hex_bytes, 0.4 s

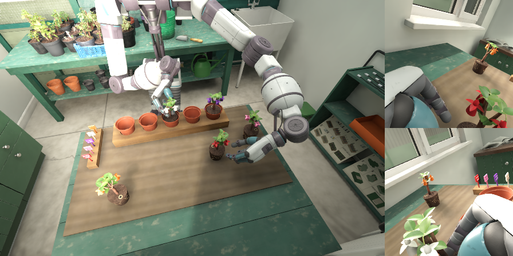R -122 612 615, 41 65 -64, -84 -1 -55, 1, tips 22 42 153, 25 70 155, 9 56 78. L 164 631 407, -66 64 39, 51 -1 86, 22, tips 21 -28 153, 22 -87 155, 9 -54 93. Base. Camera 733, -1 76 64, 100 1 0

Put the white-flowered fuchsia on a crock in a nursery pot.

800800800800800800F2D8077C88047FE83D803800800800800800800800800800D07800800800800800800800800800800800800
